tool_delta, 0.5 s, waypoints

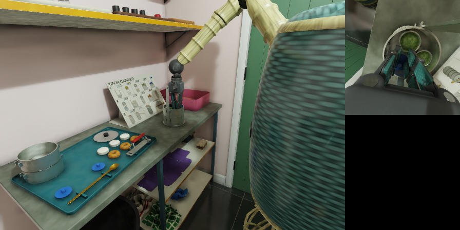R 17 358 1052, 0 100 0, -91 0 41, 19. Base. Camera 471, -1 37 93, 100 3 0

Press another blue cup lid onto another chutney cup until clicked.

R525476469500500501526 B500500500
